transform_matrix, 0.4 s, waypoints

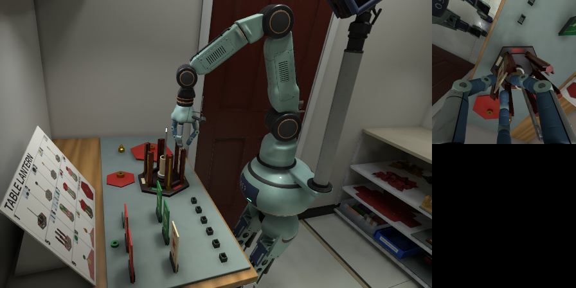R 366 -89 194, -2 0 -100, 100 -2 -2, 27, tips 0 -23 147, 18 10 146, -18 11 146. Base. Camera 664 823 626, -40 -82 -40, -92 38 13
matrix: 0.025 1.000 -0.018 0.366 1.000 -0.025 0.005 -0.089 0.004 -0.018 -1.000 0.194; gripper: 0.027; thumb: 0.000 -0.023 0.147; index: 0.018 0.010 0.146; middle: -0.018 0.011 0.146
base: 0.000 0.000 0.000

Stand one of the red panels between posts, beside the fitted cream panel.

matrix: 0.025 1.000 -0.011 0.375 1.000 -0.025 0.005 0.002 0.005 -0.011 -1.000 0.198; thumb: 0.000 -0.021 0.147; index: 0.019 0.011 0.146; middle: -0.019 0.011 0.147
